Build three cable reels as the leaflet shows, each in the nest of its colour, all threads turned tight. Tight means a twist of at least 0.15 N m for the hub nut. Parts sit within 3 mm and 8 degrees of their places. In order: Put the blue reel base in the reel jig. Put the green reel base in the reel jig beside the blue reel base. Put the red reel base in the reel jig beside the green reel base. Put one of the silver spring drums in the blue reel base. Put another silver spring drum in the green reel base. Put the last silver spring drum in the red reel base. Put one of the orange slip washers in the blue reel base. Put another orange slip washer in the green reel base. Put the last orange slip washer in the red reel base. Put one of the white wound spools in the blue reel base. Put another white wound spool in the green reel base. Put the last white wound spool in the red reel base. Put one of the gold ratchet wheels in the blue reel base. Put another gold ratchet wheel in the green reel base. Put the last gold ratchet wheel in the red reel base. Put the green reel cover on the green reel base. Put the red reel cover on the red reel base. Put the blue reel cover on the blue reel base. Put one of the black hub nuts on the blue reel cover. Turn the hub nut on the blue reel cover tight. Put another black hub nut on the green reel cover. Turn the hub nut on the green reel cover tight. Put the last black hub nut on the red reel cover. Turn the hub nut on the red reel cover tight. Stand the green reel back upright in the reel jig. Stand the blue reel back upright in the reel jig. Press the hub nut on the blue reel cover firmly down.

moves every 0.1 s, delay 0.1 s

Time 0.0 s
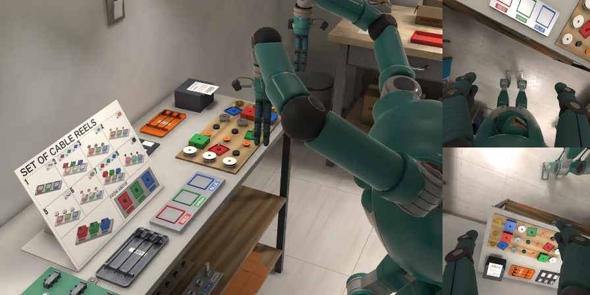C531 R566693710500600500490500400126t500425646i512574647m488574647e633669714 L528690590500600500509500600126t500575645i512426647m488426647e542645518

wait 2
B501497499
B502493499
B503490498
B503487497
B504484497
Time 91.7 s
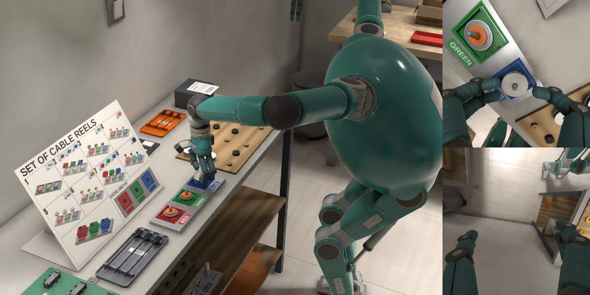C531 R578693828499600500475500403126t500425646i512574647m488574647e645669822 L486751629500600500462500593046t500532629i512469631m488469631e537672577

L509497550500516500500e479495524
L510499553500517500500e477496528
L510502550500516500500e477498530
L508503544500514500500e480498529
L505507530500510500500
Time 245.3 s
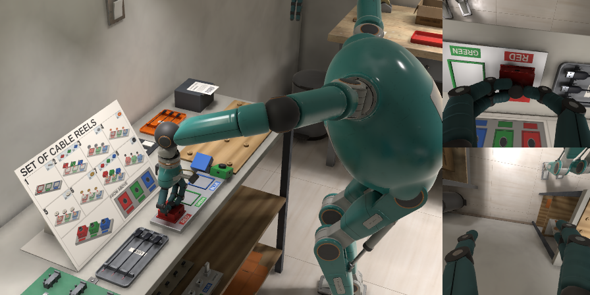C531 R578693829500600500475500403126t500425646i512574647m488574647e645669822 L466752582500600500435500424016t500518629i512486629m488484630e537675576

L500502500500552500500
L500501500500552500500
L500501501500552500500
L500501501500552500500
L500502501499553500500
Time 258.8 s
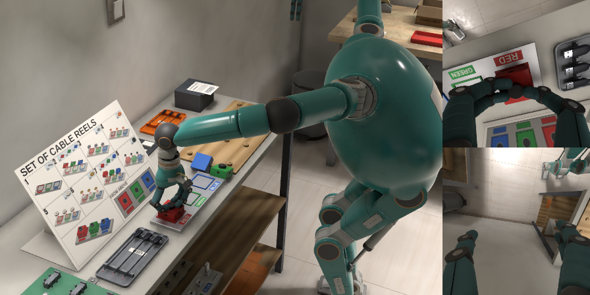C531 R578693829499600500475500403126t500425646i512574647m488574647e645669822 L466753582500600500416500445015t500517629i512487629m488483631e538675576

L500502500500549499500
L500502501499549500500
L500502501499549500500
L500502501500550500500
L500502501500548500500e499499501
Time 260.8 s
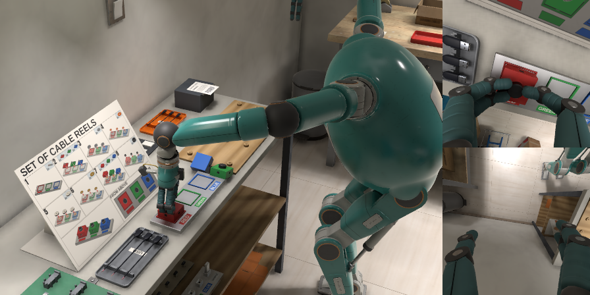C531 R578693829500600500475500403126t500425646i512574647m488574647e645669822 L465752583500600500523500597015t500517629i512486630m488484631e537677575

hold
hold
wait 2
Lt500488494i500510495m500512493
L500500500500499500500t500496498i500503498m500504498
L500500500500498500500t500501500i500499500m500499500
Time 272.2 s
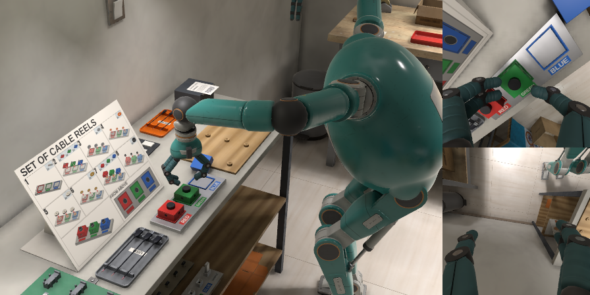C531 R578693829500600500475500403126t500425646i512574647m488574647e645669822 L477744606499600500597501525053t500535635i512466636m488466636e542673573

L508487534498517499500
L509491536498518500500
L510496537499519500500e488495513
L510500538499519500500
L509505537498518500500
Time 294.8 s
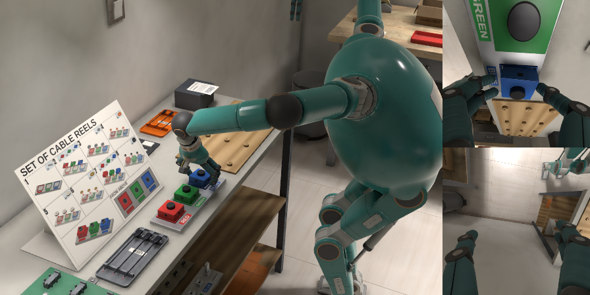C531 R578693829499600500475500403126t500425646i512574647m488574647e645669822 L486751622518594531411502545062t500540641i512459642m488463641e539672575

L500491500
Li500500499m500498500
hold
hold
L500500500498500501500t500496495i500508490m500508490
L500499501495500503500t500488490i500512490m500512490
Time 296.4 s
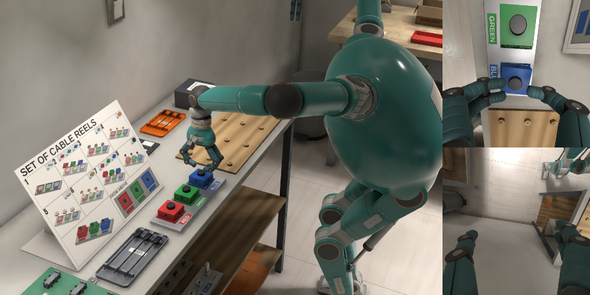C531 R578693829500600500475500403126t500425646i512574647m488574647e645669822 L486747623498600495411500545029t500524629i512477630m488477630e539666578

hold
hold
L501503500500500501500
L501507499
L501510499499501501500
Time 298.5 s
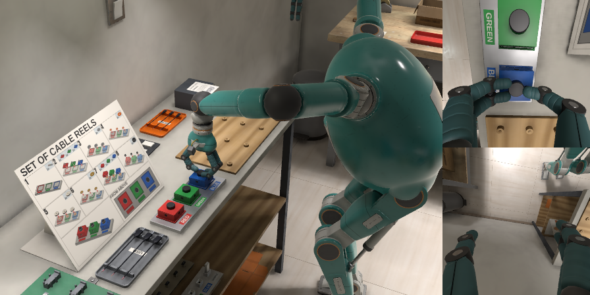C531 R578693829500600500475500403126t500425646i512574647m488574647e645669822 L486751623495600495410498544016t500518629i512485631m488485631e539667578

L501501500501499501500t500494497
L500502500
L500503500
L500503500t500495498i500504498m500505498
Lt500499500i500502499m500502499
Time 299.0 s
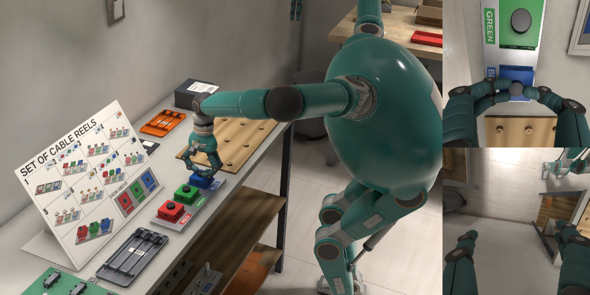C531 R578693829499600500475500403126t500425646i512574647m488574647e645669822 L486752623494600496410497544016t500518628i512485631m488485631e539667577

Lt500501501i500499500m500499500
Lt500503501i500498500m500498500
Lt500504501i500497500m500496500
Lt500506501i500496500m500495500
Lt500507501i500493500m500493500
Lt500503500m500493500
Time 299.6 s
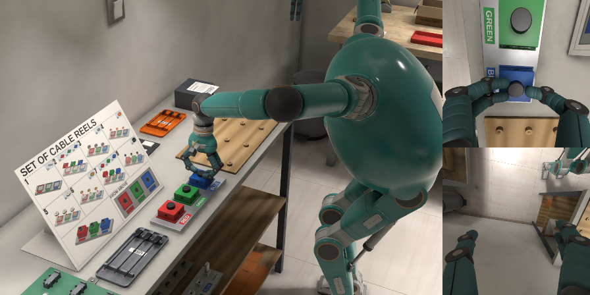C531 R578693829500600500475500403126t500425646i512574647m488574647e645669822 L486752623495600496410497544029t500525630i512479631m488479631e539667577

Lm500494500
Lm500495500
hold
hold
hold
L500494499502500497500m500500501
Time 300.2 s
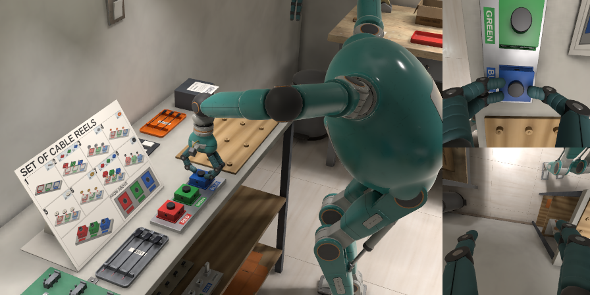C531 R578693829500600500475500403126t500425646i512574647m488574647e645669822 L486752623495600496410497544032t500525629i512476631m488474630e539667577

L500487499504500494500t500505500i500496499m500496500
L500476499t500511503i500487505m500489506e505494498
L503467500t500514509i500487508m500489508e509491496
L511460501t500510508i500490507
L518459501
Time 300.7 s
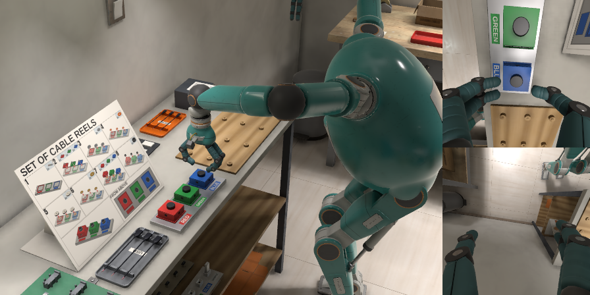C531 R578693829499600500475500403126t500425646i512574647m488574647e645669822 L487741623500600500410500544055t500536635i512464637m488464637e543665575

L522465501m500499501
L523473501
L518482501
L511490501
L505496500
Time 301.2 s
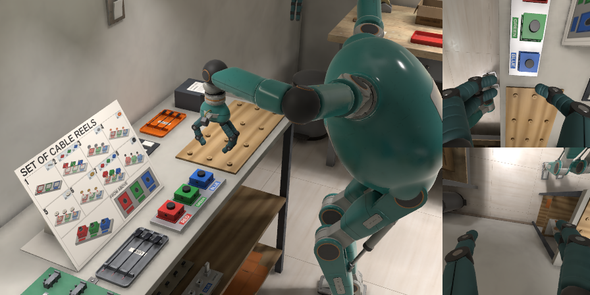C531 R578693829499600500475500403126t500425646i512574647m488574647e645669822 L498725623500600500410500544060t500539638i512462639m488462639e550665570

hold
hold
hold
hold
hold
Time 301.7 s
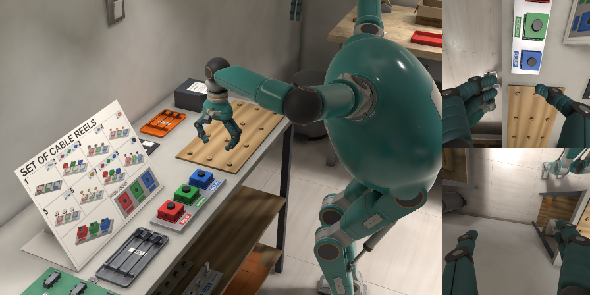C531 R578693829500600500475500403126t500425646i512574647m488574647e645669822 L498725623500600499410500544060t500539638i512462639m488462639e550665570

hold
hold
hold
hold
hold
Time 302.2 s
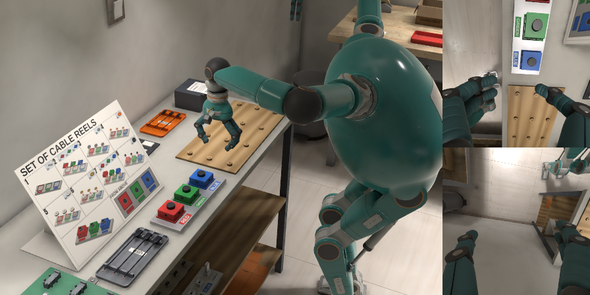C531 R578693829500600500475500403126t500425646i512574647m488574647e645669822 L498725623500600499410500544060t500539638i512462639m488462639e550665570

done
